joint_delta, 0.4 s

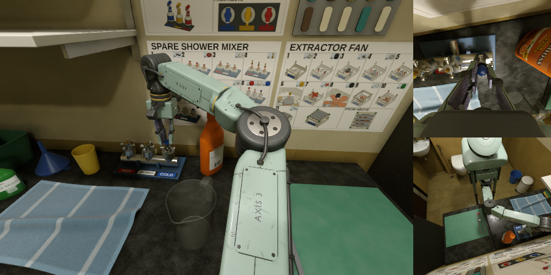R joints 12 114 -86 69 -69 102 -117, 754 256 145, 0 0 -100, -4 -100 0, 19. Torso joints 600. Base. Head 10 32. Camera 244 16 491, 83 15 -53, 18 -98 0

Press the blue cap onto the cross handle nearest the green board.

R502496498506497495502495
